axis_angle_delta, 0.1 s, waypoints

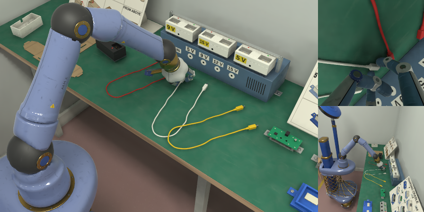R 645 -41 12, 50 9 -86, 85 16 51, 31, tips 0 28 103, 18 11 147, -18 11 147. Base. Camera -146 -605 877, 53 45 -72, 64 -77 -1

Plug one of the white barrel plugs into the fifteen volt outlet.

position: 0.0 0.0 0.1; rotation: -0.62 -0.05 0.79 0.4; gripper: 1.1; thumb: 0.0 0.0 0.0; index: -1.7 -1.0 -0.9; middle: 1.7 -1.0 -0.9
base: 0.0 0.0 0.0
